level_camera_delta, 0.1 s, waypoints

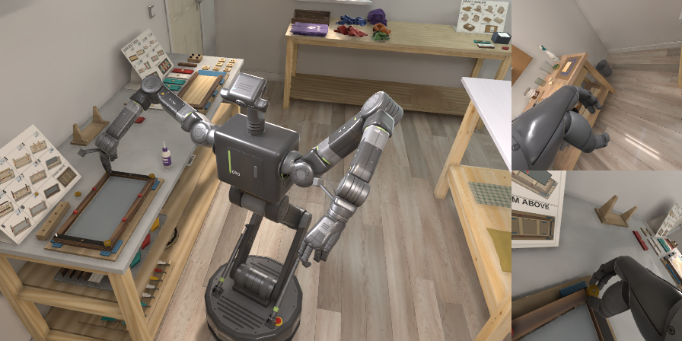R -654 1061 1356, 0 100 -1, -49 1 87, 17, tips 14 30 124, 24 63 125, 6 62 124, -10 43 56, -22 42 51. L 174 848 695, 0 100 0, 75 0 66, 46, tips 15 -16 124, 24 -77 125, 6 -77 125, -10 -40 66, -22 -39 60. Base. Camera 1119, 1 62 79, 100 -1 0

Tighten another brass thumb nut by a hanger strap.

R499499500500500500486t501503500i500498500m500499500r500500500l500500500 L500500500501501500499t500500500i500501500m500499500r500500500l500500499 B500500500
